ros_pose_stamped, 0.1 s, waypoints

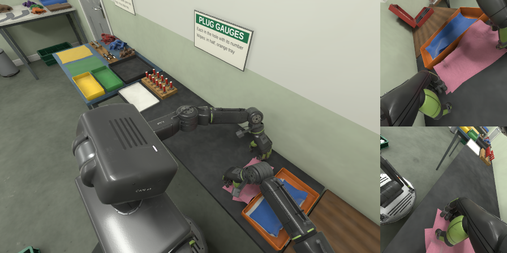R 378 -76 23, -1 -21 -98, -1 98 -21, 30, tips 15 24 124, 21 69 125, 4 69 125, -12 70 121, -28 72 110. L 599 -30 21, 5 13 -99, -1 99 13, 30, tips 15 -24 124, 21 -69 125, 4 -69 125, -13 -70 122, -28 -72 109. Base. Camera 46 -208 794, 41 52 -75, 78 -63 -1
right_pose: {position: {x: 0.3782, y: -0.0757, z: 0.0234}, orientation: {x: 0.006, y: -0.994, z: 0.107, w: 0.006}}
right_gripper: {position: 0.0304}
right_thumb: {thumb_x: 0.0152, thumb_y: 0.0239, thumb_z: 0.1238}
right_index: {index_x: 0.0210, index_y: 0.0694, index_z: 0.1252}
right_middle: {middle_x: 0.0038, middle_y: 0.0692, middle_z: 0.1250}
right_ring: {ring_x: -0.0124, ring_y: 0.0700, ring_z: 0.1215}
right_little: {little_x: -0.0278, little_y: 0.0723, little_z: 0.1095}
left_pose: {position: {x: 0.5992, y: -0.0302, z: 0.0215}, orientation: {x: -0.002, y: 0.998, z: 0.063, w: 0.026}}
left_gripper: {position: 0.0299}
left_thumb: {thumb_x: 0.0152, thumb_y: -0.0243, thumb_z: 0.1242}
left_index: {index_x: 0.0214, index_y: -0.0692, index_z: 0.1251}
left_middle: {middle_x: 0.0036, middle_y: -0.0690, middle_z: 0.1253}
left_ring: {ring_x: -0.0126, ring_y: -0.0700, ring_z: 0.1216}
left_little: {little_x: -0.0279, little_y: -0.0718, little_z: 0.1094}
base: {forward: 0.0000, left: 0.0000, turn_left: 0.000}

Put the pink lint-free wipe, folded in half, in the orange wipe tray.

right_pose: {position: {x: 0.3782, y: -0.0755, z: 0.0180}, orientation: {x: 0.006, y: -0.995, z: 0.100, w: 0.004}}
right_thumb: {thumb_x: 0.0154, thumb_y: 0.0238, thumb_z: 0.1238}
right_index: {index_x: 0.0210, index_y: 0.0695, index_z: 0.1251}
right_middle: {middle_x: 0.0038, middle_y: 0.0698, middle_z: 0.1247}
right_ring: {ring_x: -0.0124, ring_y: 0.0699, ring_z: 0.1215}
right_little: {little_x: -0.0277, little_y: 0.0721, little_z: 0.1095}
left_pose: {position: {x: 0.5987, y: -0.0298, z: 0.0203}, orientation: {x: -0.002, y: 0.998, z: 0.063, w: 0.026}}
left_gripper: {position: 0.0300}
left_thumb: {thumb_x: 0.0153, thumb_y: -0.0240, thumb_z: 0.1242}
left_index: {index_x: 0.0214, index_y: -0.0698, index_z: 0.1253}
left_middle: {middle_x: 0.0037, middle_y: -0.0692, middle_z: 0.1253}
left_ring: {ring_x: -0.0126, ring_y: -0.0699, ring_z: 0.1216}
left_little: {little_x: -0.0278, little_y: -0.0716, little_z: 0.1094}
base: {forward: 0.0000, left: -0.0007, turn_left: 0.000}
